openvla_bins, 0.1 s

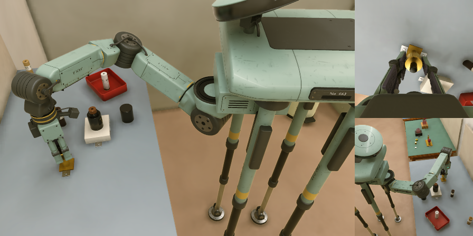R -353 101 888, 0 71 70, -51 -60 61, 37. Base. Camera 767, 0 -71 -70

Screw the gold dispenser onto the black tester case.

128 121 121 128 128 128 56 128 128 128
